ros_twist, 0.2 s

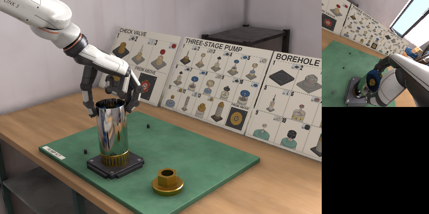R 564 131 196, 0 1 -100, 92 -38 -1, 78, tips 21 17 177, 34 116 178, 9 116 177, -14 60 79, -31 60 72. Base. Camera -61 -712 594, 65 67 -36, 71 -71 -4

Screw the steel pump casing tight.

twist: {linear: {x: -0.001, y: 0.001, z: 0.005}, angular: {x: -0.01, y: -0.01, z: -1.60}}
gripper: {position: 0.063}
thumb: {thumb_x: 0.000, thumb_y: 0.000, thumb_z: 0.000}
index: {index_x: 0.000, index_y: 0.000, index_z: 0.000}
middle: {middle_x: 0.000, middle_y: 0.000, middle_z: 0.000}
ring: {ring_x: 0.000, ring_y: 0.000, ring_z: 0.000}
little: {little_x: 0.000, little_y: 0.000, little_z: 0.000}
cmd_vel: {linear: {x: 0.000, y: 0.000}, angular: {z: 0.00}}
